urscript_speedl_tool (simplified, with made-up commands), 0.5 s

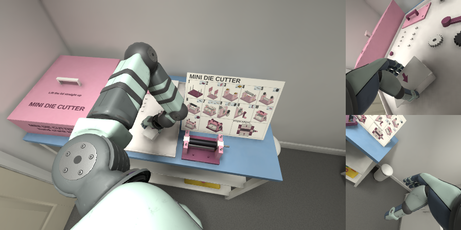R 529 504 -111, 2 100 1, 40 -1 92, 81, tips 13 -10 103, 18 89 104, 4 90 105, -10 90 102. L -101 701 406, -1 100 -2, 84 0 -55, 62, tips 13 -1 104, 17 -75 105, 3 -75 106, -10 -74 102. Base. Head 43 55. Camera 744, 0 82 57, 100 0 0

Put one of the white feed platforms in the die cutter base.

right: speedl(in_tool([0.000, 0.000, 0.000, 0.00, 0.00, 0.00]), a=5)
right: rq_move(0)
right: set_thumb([0.000, 0.000, 0.000])
right: set_index([0.000, 0.000, 0.000])
right: set_middle([0.000, 0.000, 0.000])
right: set_ring([0.000, 0.000, 0.000])
left: speedl(in_tool([0.000, 0.000, 0.000, 0.00, 0.00, 0.00]), a=5)
left: rq_move(116)
left: set_thumb([0.004, -0.031, 0.000])
left: set_index([0.000, 0.017, 0.000])
left: set_middle([0.000, -0.001, -0.002])
left: set_ring([0.000, -0.005, 0.000])
set_base([0.000, 0.000, 0.000])
set_head([0.00, 0.00])
